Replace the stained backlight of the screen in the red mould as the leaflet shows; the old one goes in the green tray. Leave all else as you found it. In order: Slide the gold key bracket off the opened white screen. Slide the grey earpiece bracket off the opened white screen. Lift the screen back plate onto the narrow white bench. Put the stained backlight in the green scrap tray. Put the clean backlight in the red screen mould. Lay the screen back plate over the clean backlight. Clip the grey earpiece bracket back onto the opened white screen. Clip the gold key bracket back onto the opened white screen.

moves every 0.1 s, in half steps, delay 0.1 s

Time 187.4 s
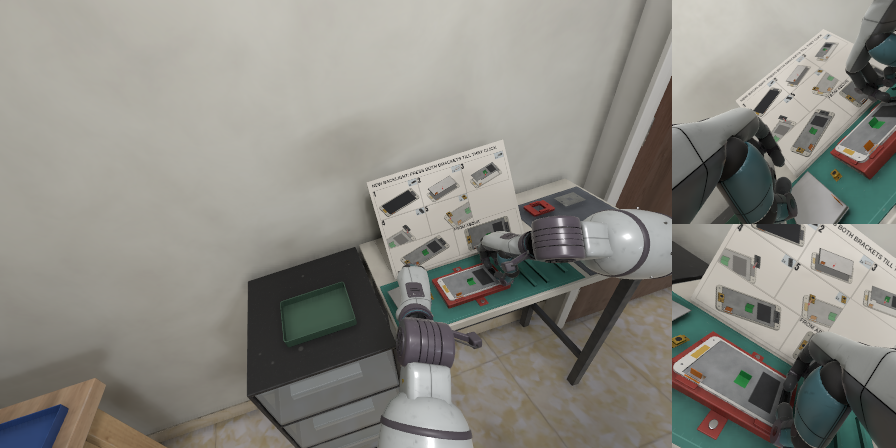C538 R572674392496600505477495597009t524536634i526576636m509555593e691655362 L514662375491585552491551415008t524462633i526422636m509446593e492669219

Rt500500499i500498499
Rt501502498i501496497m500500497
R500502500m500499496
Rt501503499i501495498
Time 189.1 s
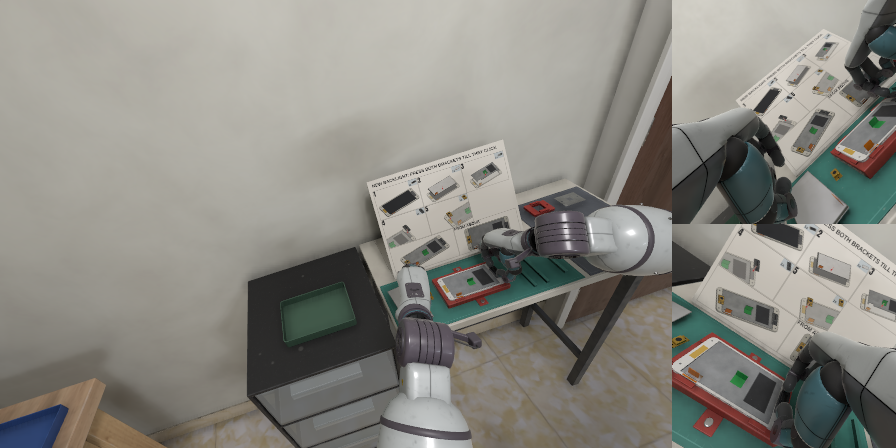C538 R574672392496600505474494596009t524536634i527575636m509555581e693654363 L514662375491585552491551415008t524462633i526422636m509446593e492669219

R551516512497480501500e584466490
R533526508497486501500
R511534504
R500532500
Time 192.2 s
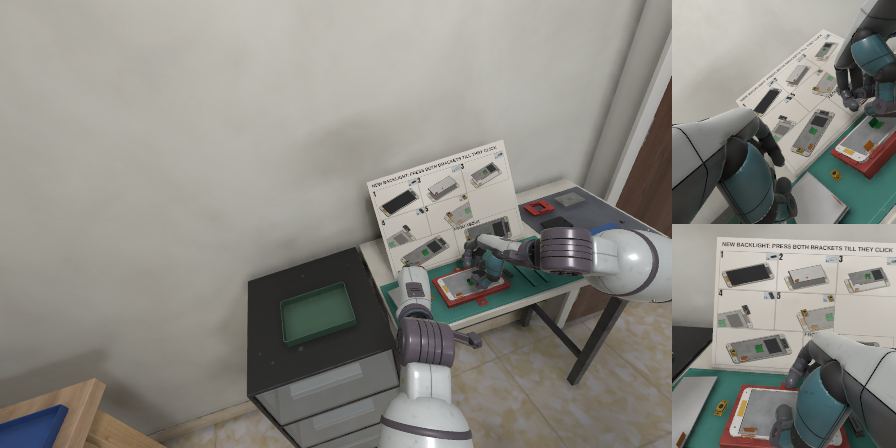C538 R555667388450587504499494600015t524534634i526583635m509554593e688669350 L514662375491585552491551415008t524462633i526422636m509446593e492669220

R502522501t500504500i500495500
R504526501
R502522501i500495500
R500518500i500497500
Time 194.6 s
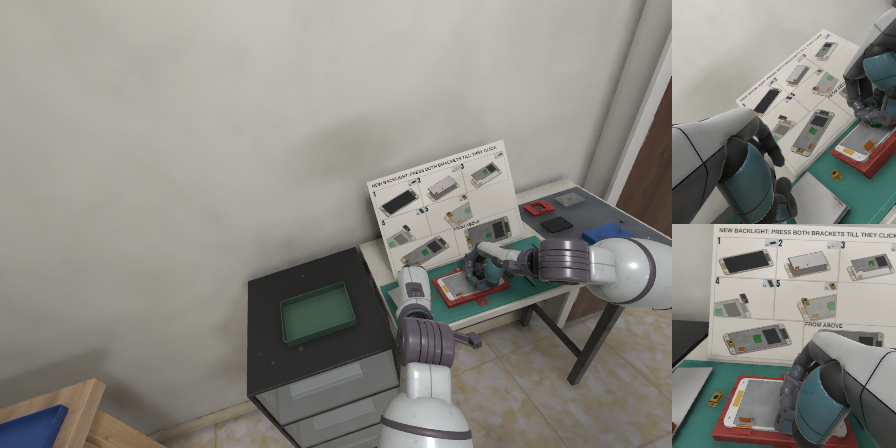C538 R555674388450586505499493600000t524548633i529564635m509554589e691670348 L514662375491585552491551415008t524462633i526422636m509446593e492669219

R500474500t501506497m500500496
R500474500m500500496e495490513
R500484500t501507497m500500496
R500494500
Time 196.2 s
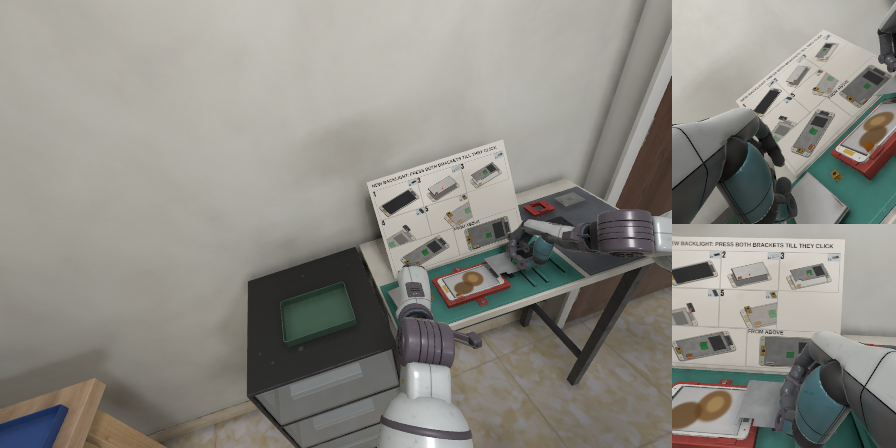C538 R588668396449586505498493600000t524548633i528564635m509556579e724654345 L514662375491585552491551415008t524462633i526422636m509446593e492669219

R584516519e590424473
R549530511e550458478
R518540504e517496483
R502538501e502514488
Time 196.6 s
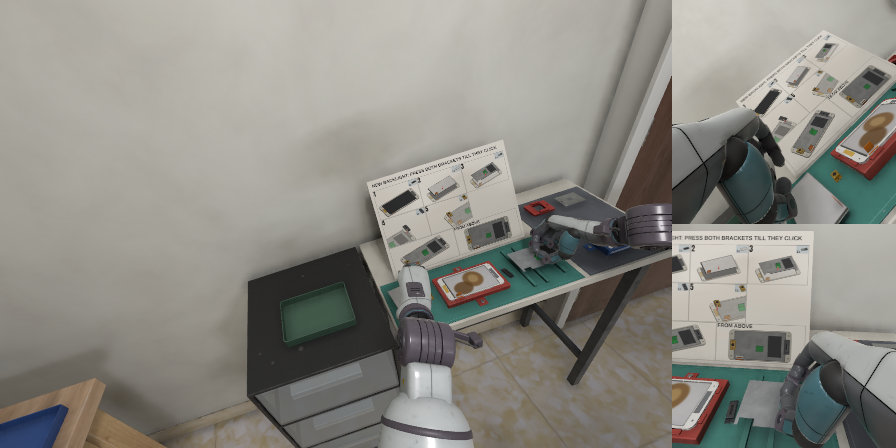C538 R603672399448585504498493600000t524548633i528564635m509556579e743640340 L515662375491585552491551415008t524462633i526422636m509446593e492669219

R499524502e498512493
R500510500e499506497
Re500502500
hold
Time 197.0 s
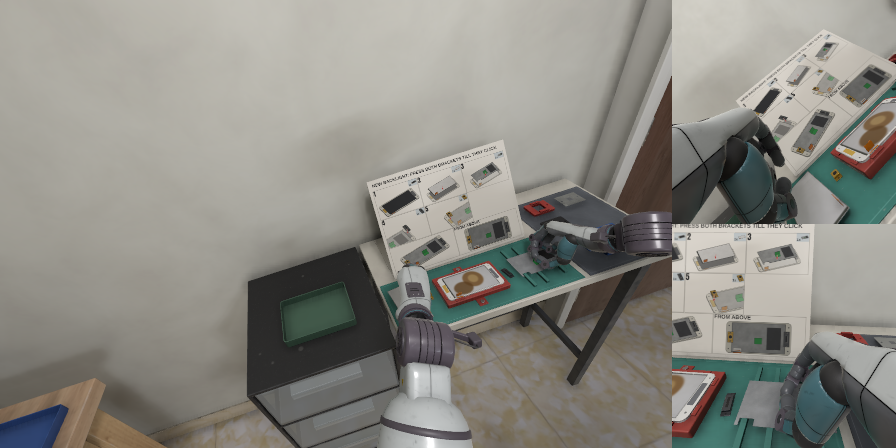C538 R603677399448585505498493600000t524548633i528564635m509556579e743642339 L514662375491585552491551415008t524462633i526422636m509446593e492669220

hold
R498502499t501505497i501495497 Lt500498500i500502500
R498498499t500502499i500498499 Lt500499499i500502499
R498484499t500499500i500501500 L506500502497498497500t500496498i500504498m500500498
R497466501502500501500 L512502502496496492500t500501500i500501500m500500501
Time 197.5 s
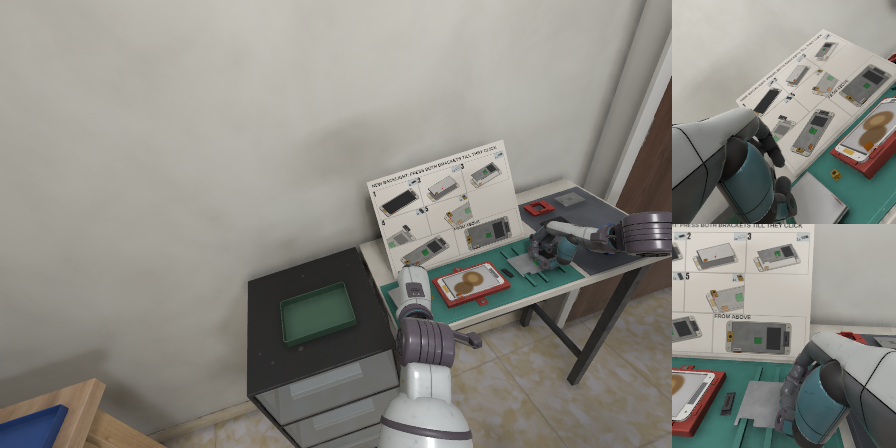C538 R603677399448586504498494600000t524548633i528564635m509556579e743642339 L514662375491585552492551414006t524461633i526424635m509446593e492669220

R496452501506494496500t500499500i500501500 L520502503494494487500t500498499i500502499m500500499
R491448497512488490500t500498500i499502500m500500501 L527504503492494482500t500496499i500504499m500500497
R486460493517482483500t500495500i499507500m500499507 L532502505488492479500t500500501i500499500m500500501
R484478492519480481500t501491500i499510500m500498509e487484523 L532506505487490478500t500501501m500500502
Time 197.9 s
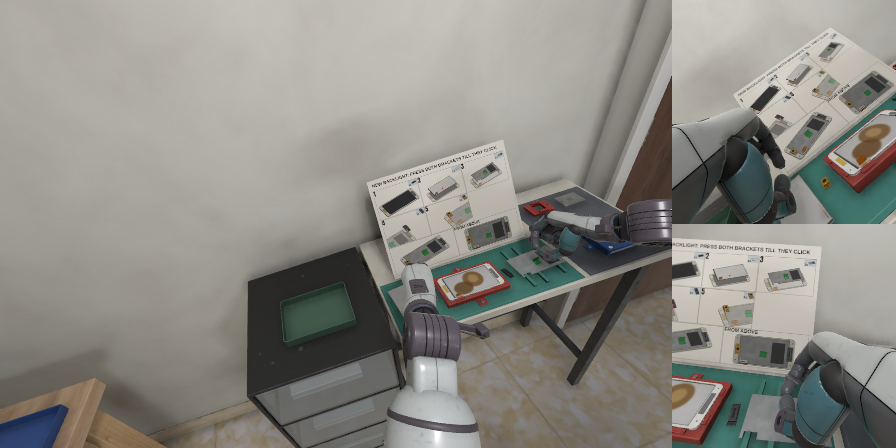C538 R602667399452588507492487599000t524546633i528567635m509556579e743638342 L519663375499588547501547412001t524458632i527427634m509446590e495672223

R484486492519480481500i499509500m500498509 L533504508487490478500
R484488492519478481500t500496500m500500507 L533504508489490477500
R483488490519478481500t500500501m500500505 L536504506489490477500
R483488490519478481500t500501500 L536504506487490476500
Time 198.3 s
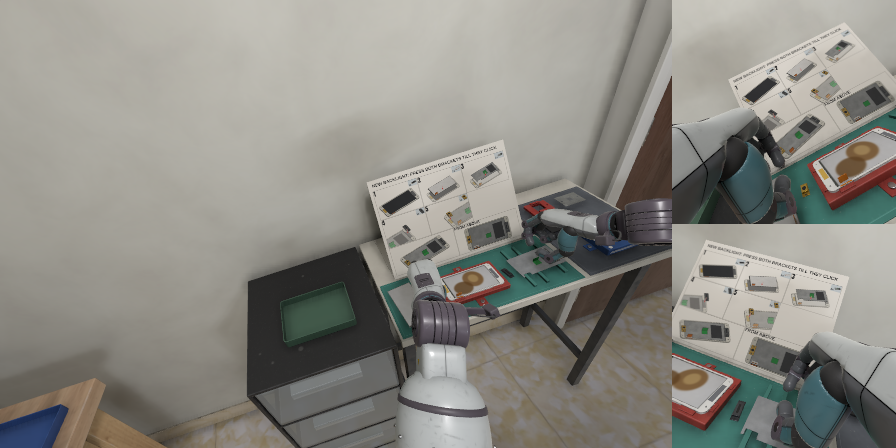C538 R599664397464592514474476593006t524539633i526576635m509554590e740636346 L527664376511591539515538408004t524460633i527424635m509446593e501675230

R483488490519478481500 L534504506487490476500
R484488492520478480500 L534506506488490479500
R484488490520478480500 L534504506488490479500
R483488490519480481500m500501501 L534504506487490476500
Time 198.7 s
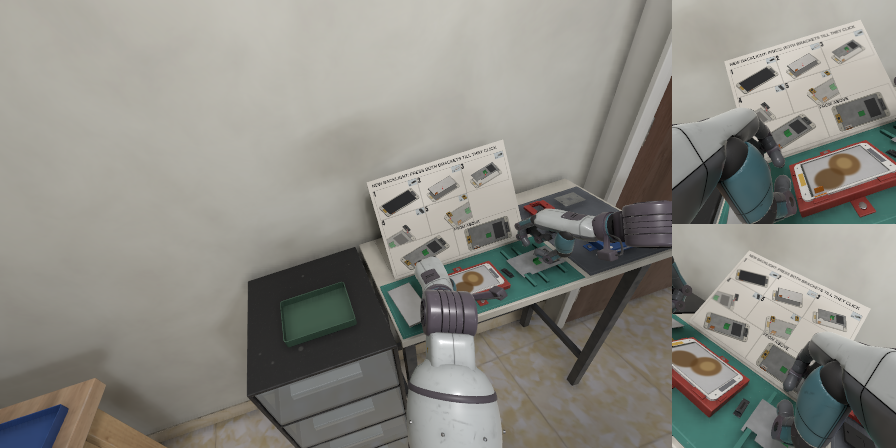C538 R595661396475594524455467583005t524540633i526577635m509554592e737636350 L535665377524592532527526407005t524460633i527424635m509446593e507678236

R483488490519480481500 L534506506487492476500
R484490490519478481500 L534506506488492479500
R486490491519478483500 L530506504490490481500
R486490493519480483500 L528510504490492481500
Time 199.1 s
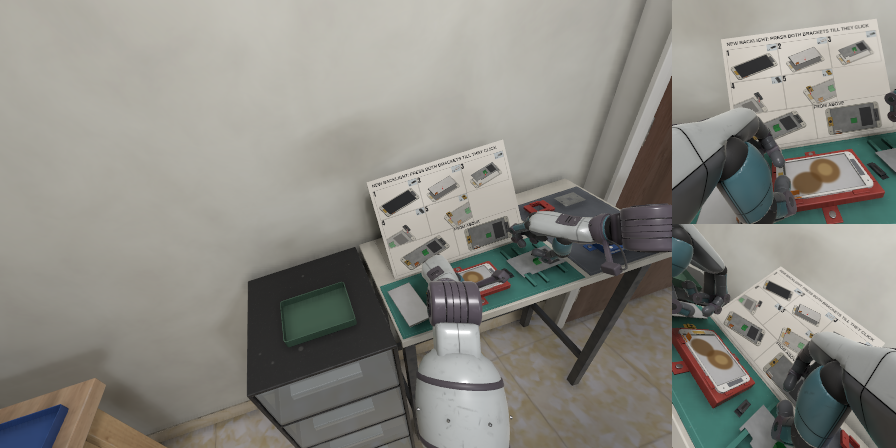C538 R592659394483592535439463570006t524540633i526577635m509555593e733636353 L543666378537589526536512408005t524460633i527424635m509446593e513681242

R489494494514486486500e491492514 L516516502493496489500
R493494495509490493500 L506520502498498495500
R497498497503494497500 L500514500
R499500497501498498500
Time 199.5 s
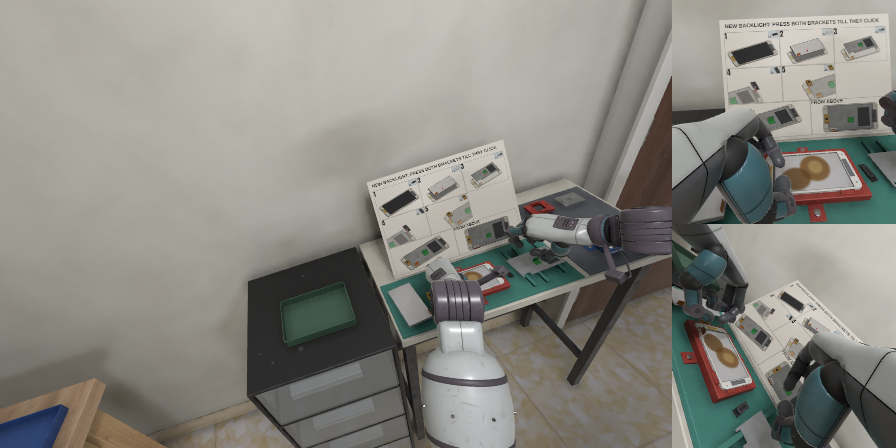C538 R591658393487590542429462559006t524540633i526577635m509555593e731634355 L546669379543587524540505408005t524460633i527424635m509446593e518683243

hold
hold
L498512499
L498522499
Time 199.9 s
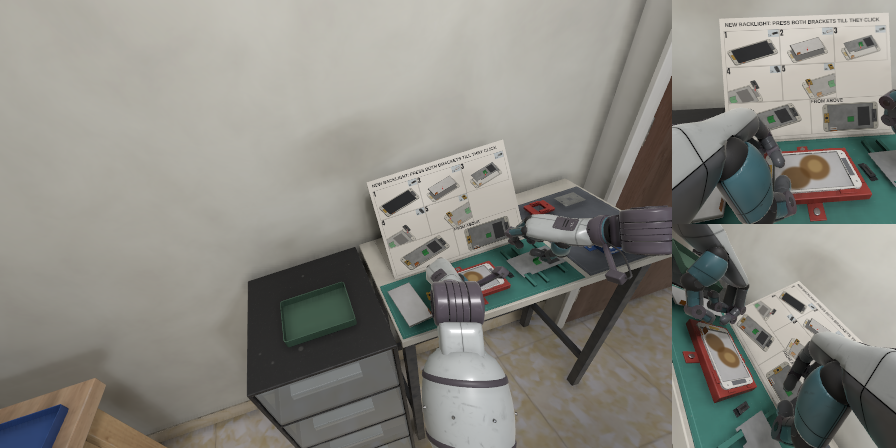C538 R591658393488590542429463559006t524540633i526577635m509555593e731634356 L547669379543587524540506409005t524460633i527424635m509446593e518683243

L498526499
L497520501
L499518502
L500516500
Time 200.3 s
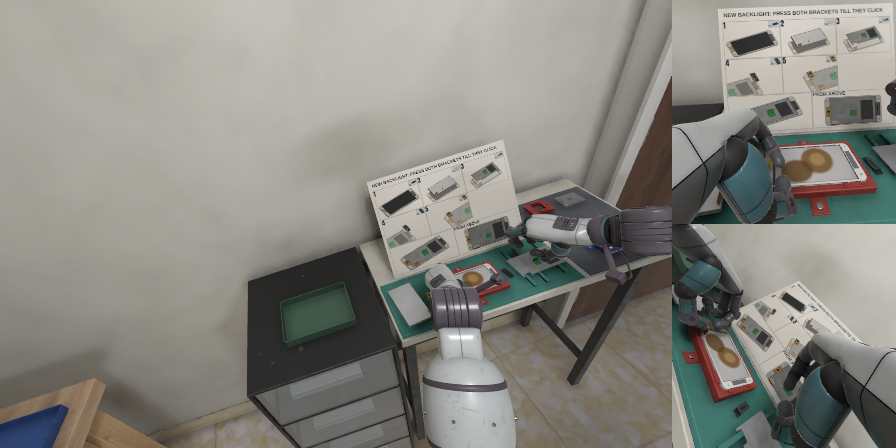C538 R591658393488590542429463559006t524540633i526577635m509555593e731634356 L546674379543587524540506409005t524460633i527424635m509446593e519684241

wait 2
L500500500
hold
Lt500498500i500501500
Lt500495500i500504500
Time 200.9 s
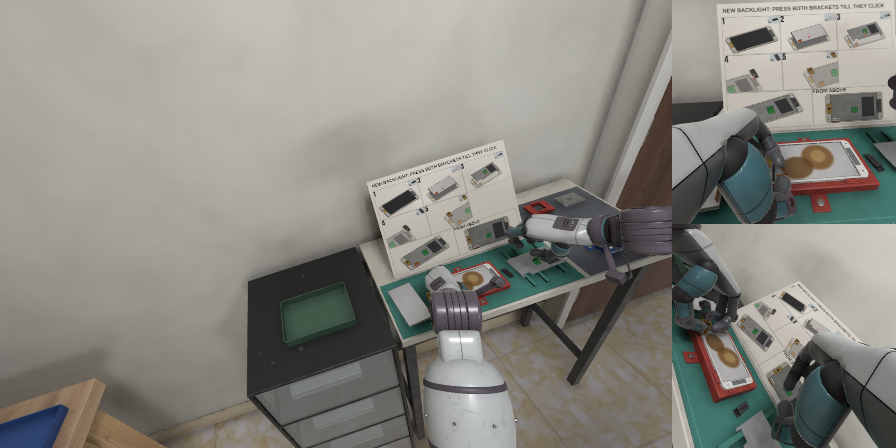C538 R591658393488590542429463559006t524540633i526577635m509555593e731634356 L546676379543587524540506409005t524460633i527424635m509446593e519685240

hold
Lt500496500i501504500
Lt500497500i501504500
Lt500497500i501504500
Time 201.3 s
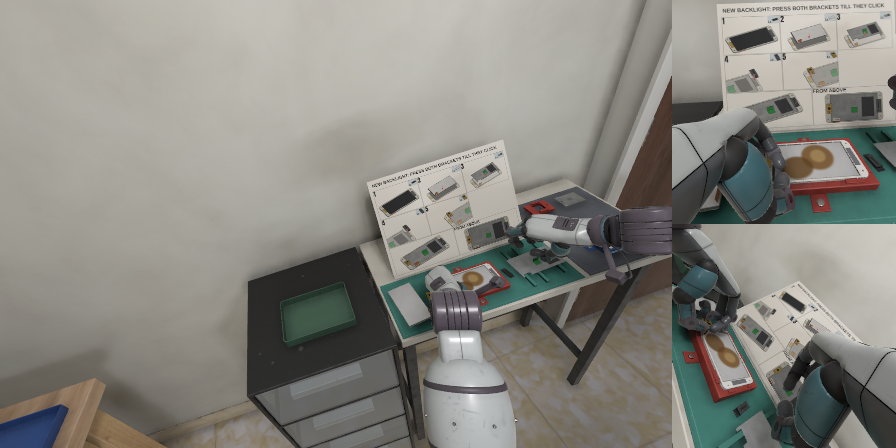C538 R591658393488590542429463559006t524540633i526577635m509555593e731634356 L546676379543587524540506409000t524455633i527428635m509446593e519685240

Lt500497500i500504500
Lt500497500i500504500
Lt500501500i500501500
Lt500499499i500501499m500500499
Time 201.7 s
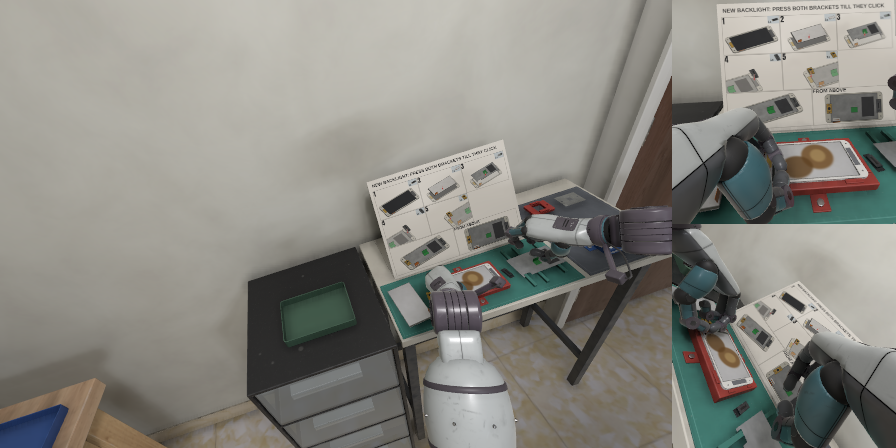C538 R591658393488590542429463559006t524540633i526577635m509555593e731634356 L546676379543587524540506409000t524452633i528432635m509446593e519685240

Lt501496497i501503497m500500496
Lt501491496i501508496
L500498500t501491496m500500496
L500488500m500500496
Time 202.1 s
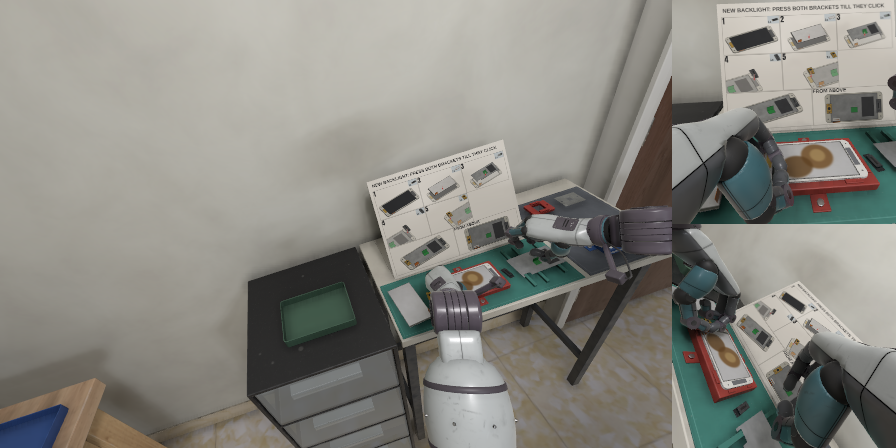C538 R591658393488590542429463559006t524540633i526577635m509555593e731634356 L546676379543587524540506409000t524451632i528434634m509446590e519685240

L500476500m500500496
L500468500t501491496i501508496m500500496
L500468500m500500496
L500478500m500500496
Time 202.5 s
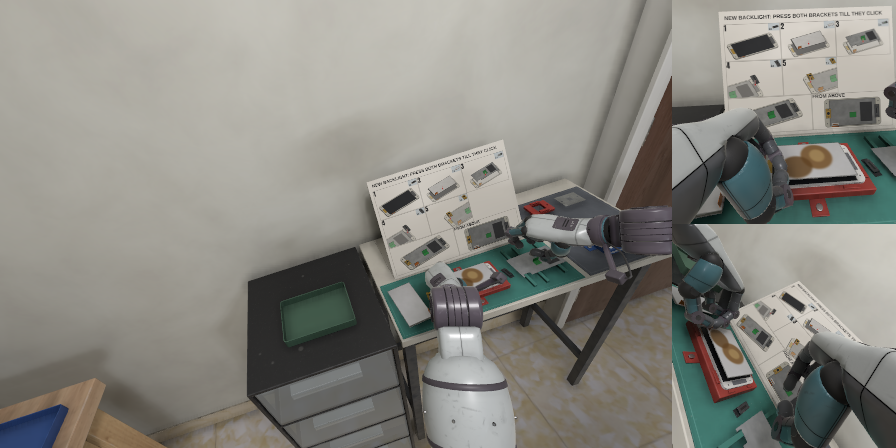C538 R590658393488590542429463559006t524540633i526577635m509555593e731634356 L546672379543587524540506409000t524451633i528435635m509445585e518684242

hold
Lm500500497
hold
R498500499t500501500i500499500 L497500501m500499498
